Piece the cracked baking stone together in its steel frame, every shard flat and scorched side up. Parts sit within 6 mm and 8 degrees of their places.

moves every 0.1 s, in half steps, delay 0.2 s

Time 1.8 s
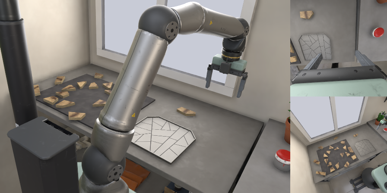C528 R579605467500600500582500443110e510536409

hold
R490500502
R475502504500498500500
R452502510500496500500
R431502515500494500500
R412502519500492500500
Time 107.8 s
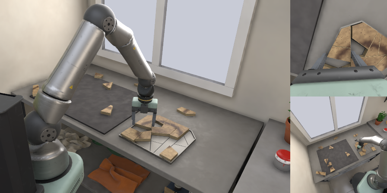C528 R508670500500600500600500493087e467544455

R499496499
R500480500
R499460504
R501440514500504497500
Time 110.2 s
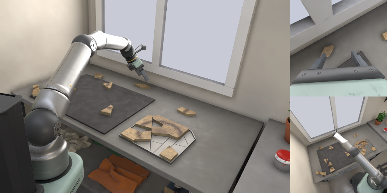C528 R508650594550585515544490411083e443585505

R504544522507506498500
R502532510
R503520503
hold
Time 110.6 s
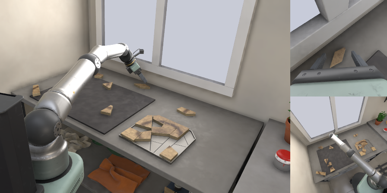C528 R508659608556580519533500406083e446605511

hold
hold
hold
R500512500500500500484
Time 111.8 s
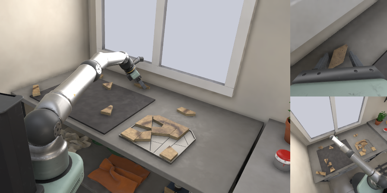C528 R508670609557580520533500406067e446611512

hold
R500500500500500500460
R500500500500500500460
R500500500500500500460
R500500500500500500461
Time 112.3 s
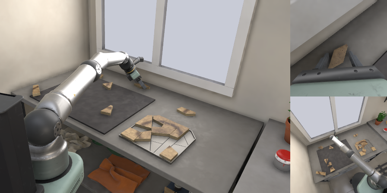C528 R508670609557580520533500406065e446611512

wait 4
R500484500
R500468497
R497448486
R495438470
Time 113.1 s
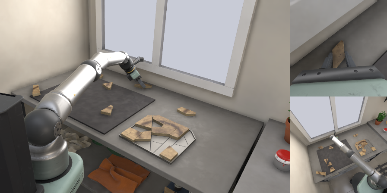C528 R508670609557580520533500406039e446610512

R489448447
R487468428
R484480414
R482492402
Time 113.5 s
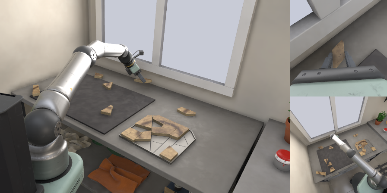C528 R507658602557580520533501406039e440591508

R483500395
R482506393
R483514400
R487526414
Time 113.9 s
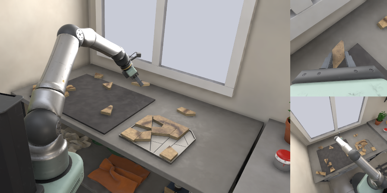C528 R503655582557580521533501406039e430569499

R491538440
R493546466
R498542487
R500532497
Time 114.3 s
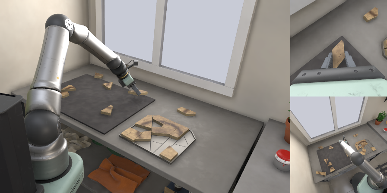C528 R500661563557580520533501406039e423561492

R499518499
hold
R500502500
hold
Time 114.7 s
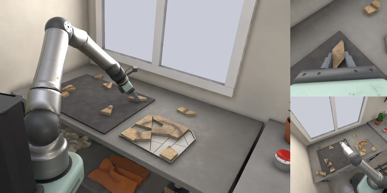C528 R500668561557580520533500406039e422564495

hold
R500500500500500500514
hold
hold
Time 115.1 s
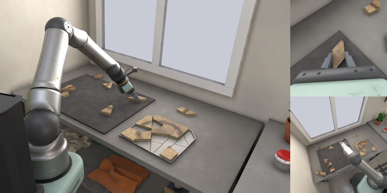C528 R500668562557580520533500406039e422564495

hold
R500492500e504494496
R500480500e507486490
R500472500499500504500e522478482
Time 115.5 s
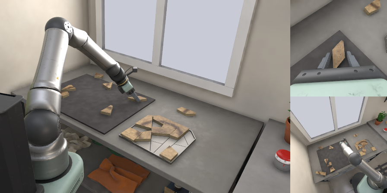C528 R500668561557580520533500406053e422564495

R497468500495500514500
R497474497490500526500
R496488496485500540500
R494498497482500549500
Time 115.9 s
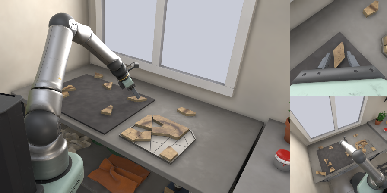C528 R499662561551584518533500406053e427560491

R493498499484500550500
R489500498485500549500
R491506498486500544500
R496518499490500532500
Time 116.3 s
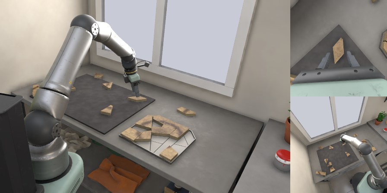C528 R498661561519598506533500406053e448559487

R496534499495500514500
R497538500499500504500
R500528500
R501516499
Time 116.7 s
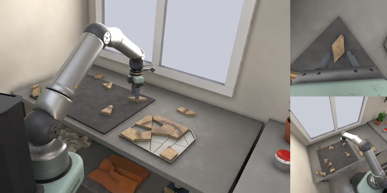C528 R497666560501600500533500406053e459566489

hold
R500502500
hold
hold
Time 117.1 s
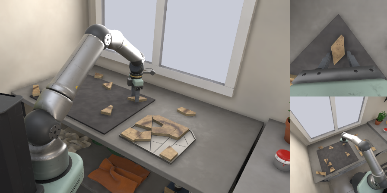C528 R497669560500600500533500405053e459567490

R500500500500500500460
R500500500500500500460
R500500500500500500461
hold
R500492500
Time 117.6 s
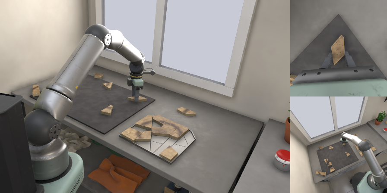C528 R497669560500600500533500405039e459567490

R500476500
R508460491500496500500
R522448474500486500500
R538454450499476501500
R554468430500468500500
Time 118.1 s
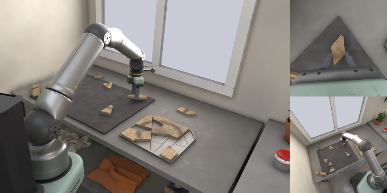C528 R497664560500600500534500406039e459565488

R563484420500462500500
R567492415500458500500
R567498415499458501500
R567498415500460500500
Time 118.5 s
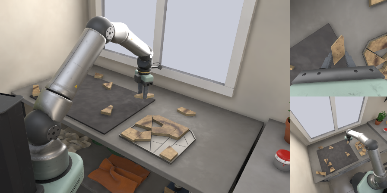C528 R508657546500600500555500416039e464557478

R566498417500460500500
R565500415499460499500
R567502415499458499500
R567498415500458500500
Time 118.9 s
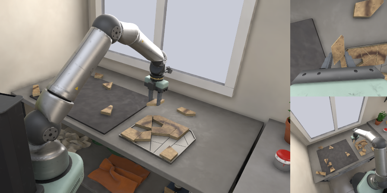C528 R523656527500600500578500437039e472554467

R567498415500460500500
R567500415500460500500
R566502414500458500500
R566502414500458500500
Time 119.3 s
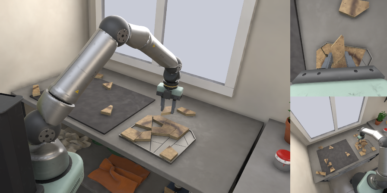C528 R536656511500600500592500461039e479552456

R563506420500462500500
R558512428500466500500
R547518440499470499500
R534526458499478499500
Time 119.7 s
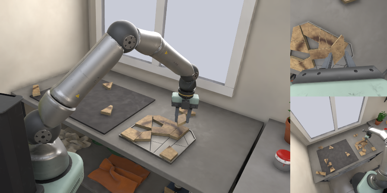C528 R552657490500600500600500495039e487554446

R519530477500488500500
R508526491
R501516499
hold
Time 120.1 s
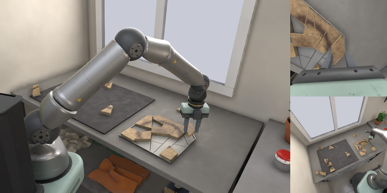C528 R560662480500600500599500512039e492558441

hold
hold
R500500500
R500502500
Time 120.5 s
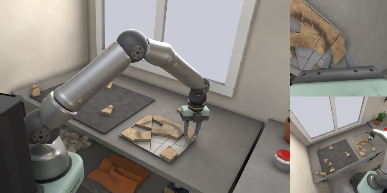C528 R560665480500600500599500512039e493559441

R500506500
R500510500
R500510500
R500510500
R500510500
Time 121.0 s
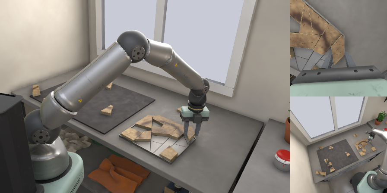C528 R560666480500600500599500512039e494559442

R500510500
R500510500
R501510499
R501508499
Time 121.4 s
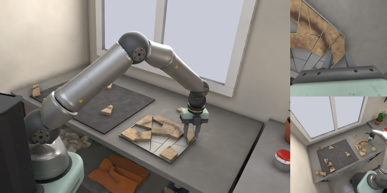C528 R560668480500600500599500512039e494560442

hold
hold
R500500500500500500522
hold
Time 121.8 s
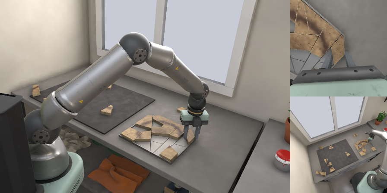C528 R560670479500600500599500512039e495561442

hold
hold
R500498500
R500486500
R500472503500498500500
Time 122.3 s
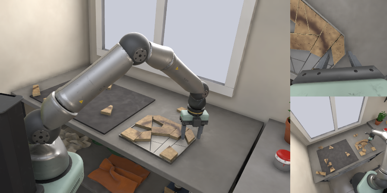C528 R560670479500600500599500512061e495561442

R502454510500494500500
R504440522500490500500
R506442549500480500500
R509454576500468500500
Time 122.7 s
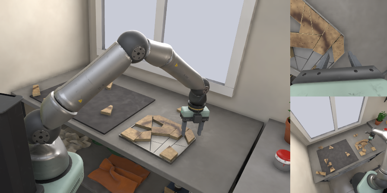C528 R561664480500600500599500514061e493559441

R512474593500460500500
R512486596500458500500
R512496599500458500500
R512500599500458500500
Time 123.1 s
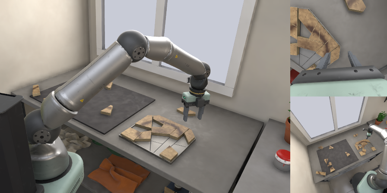C528 R563654495500600500594500535061e494562447

R512504599500458500500
R514506594501460499500
R512512587501464499500
R510518572500468500500
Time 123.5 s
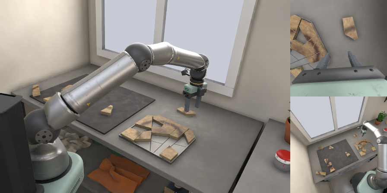C528 R565653517499600500577501563061e498576459

R508528551500478500500
R505534530501488499500
R502528513501494499500
R502520504
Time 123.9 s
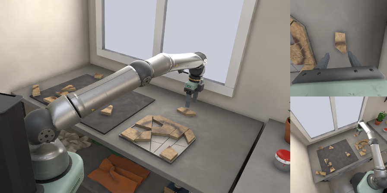C528 R567657533499600500560501580061e500596473

R501510501
hold
hold
R496508502
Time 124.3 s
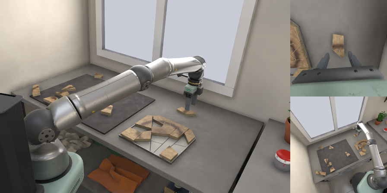C528 R568662534500600500558500581061e500599474

R490520505
R492528503
R496530502
R499524501
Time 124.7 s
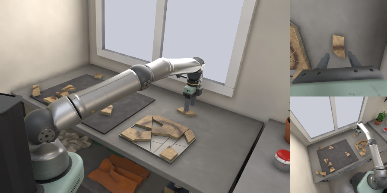C528 R567664535500600500558500581061e500599474

R500516500
R500508500
hold
hold
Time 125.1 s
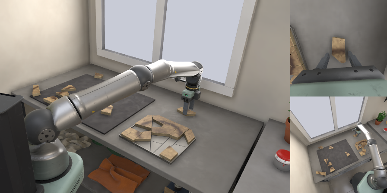C528 R566669535500600500558500581061e500599474

hold
R500500500500500500460
R500500500500500500460
R500500500500500500460
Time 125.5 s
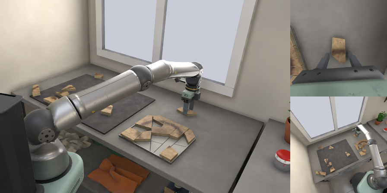C528 R566670535500600500558500581060e501599474

R500500500500500500490
R500498500500500500490
R500486500500500500490
R497470497
R485452489
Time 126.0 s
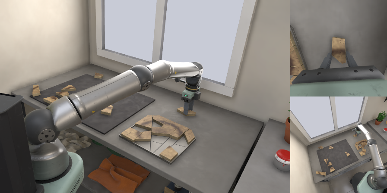C528 R566669535500600500558500581046e501599474

R472444477500498500500
R450454462500494500500e485392445
R431470448500492500500
R421482438500492500500
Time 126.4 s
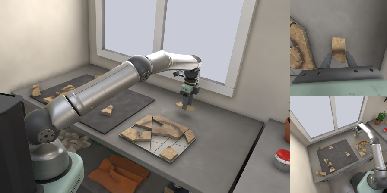C528 R563661533500600500558500582046e499588470

R418492435499492501500
R417498437500490503500
R417498437500490503500
R418498435499492501500
